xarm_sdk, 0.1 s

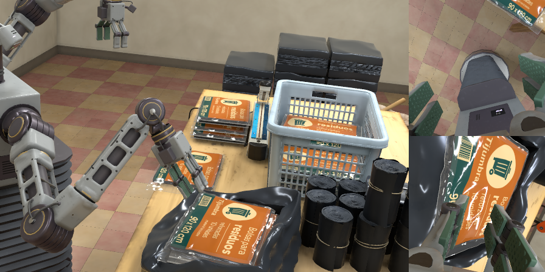R 305 -723 1008, 34 -48 -81, 47 -66 59, 35. L 427 -35 1224, 0 0 -100, 0 -100 0, 112. Camera -542 -1803 1713, 58 72 -38, 80 -60 8
right.set_servo_cartesian([305.1, -723.4, 1007.6, 144.1, 0.1, 35.0])
right.set_gripper_position(266)
left.set_servo_cartesian([427.4, -34.6, 1224.2, -179.9, 0.1, 0.0])
left.set_gripper_position(850)

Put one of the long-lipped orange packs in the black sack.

right.set_servo_cartesian([319.4, -709.3, 1042.7, 144.4, 0.0, 35.1])
left.set_servo_cartesian([427.8, -34.7, 1224.0, -179.9, 0.0, 0.0])
